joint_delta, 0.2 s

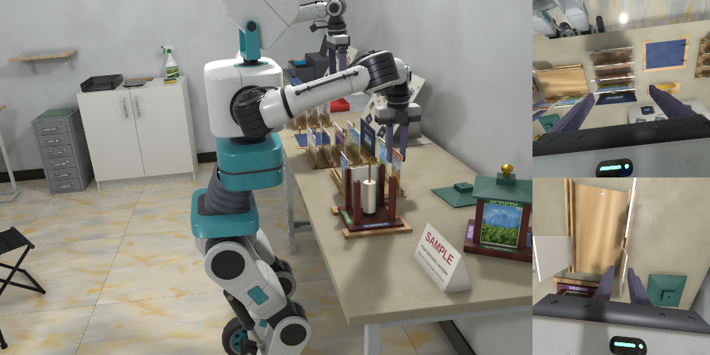R joints 107 11 -111 78 -69 77 -25, 500 -28 107, 0 0 -100, 100 -4 0, 30. L joints -29 124 46 96 121 -97 29, 420 360 292, 0 0 -100, 0 100 0, 128. Torso joints 328. Base. Camera -44 -1366 634, 9 92 -37, 99 -13 -7

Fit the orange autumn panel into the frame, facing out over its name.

R492499497501493491502500 B500500500
